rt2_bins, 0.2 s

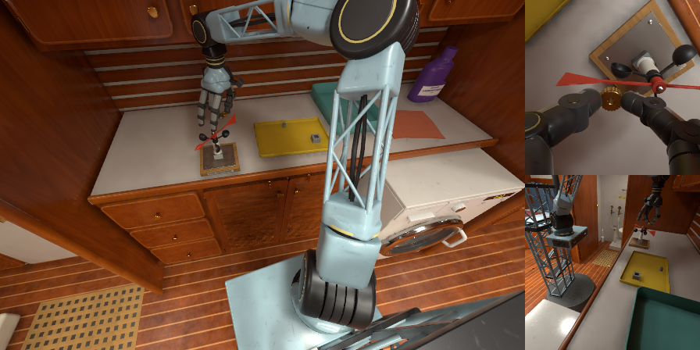R 737 97 1123, 0 1 -100, -64 77 0, 18, tips 0 -23 175, 30 96 176, 0 18 178, -30 95 176. Base. Camera 13 179 1593, 60 -20 -77, -32 -95 0

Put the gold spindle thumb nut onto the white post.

0 121 140 126 128 129 158 250 128 128 128 128 128 128 128 128 128 128 128 128 128 128 128
